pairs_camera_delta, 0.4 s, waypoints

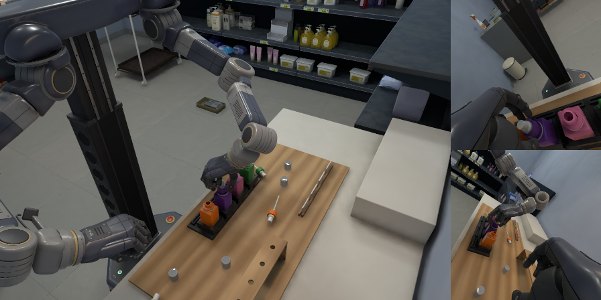R -185 201 681, 32 59 74, 74 -65 20, 25, tips 15 19 125, 15 74 126, 6 44 74, -10 40 66, -22 39 59. L -10 107 962, 6 78 63, 95 15 -28, 33, tips 15 -23 124, 24 -71 125, 6 -71 125, -10 -41 61, -22 -40 56. Base. Camera 803, -5 -78 -63

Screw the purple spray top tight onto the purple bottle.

R: position x=+0 y=+0 z=+0 rotation rx=-0.1 ry=+0.0 rz=+0.1 grip=-1 thumb thumb_x=+0 thumb_y=+0 thumb_z=+0 index index_x=+0 index_y=+0 index_z=+0 middle middle_x=+0 middle_y=+0 middle_z=+0 ring ring_x=+0 ring_y=+0 ring_z=+0 little little_x=+1 little_y=+0 little_z=-1 | L: position x=+0 y=+0 z=+1 rotation rx=-2.5 ry=-35.6 rz=-28.3 grip=-1 thumb thumb_x=+0 thumb_y=+0 thumb_z=+0 index index_x=+0 index_y=+1 index_z=+0 middle middle_x=+0 middle_y=+0 middle_z=+0 ring ring_x=+0 ring_y=+1 ring_z=+4 little little_x=+0 little_y=+0 little_z=+3 | base forward=+0 left=+0 turn_left=+0.0
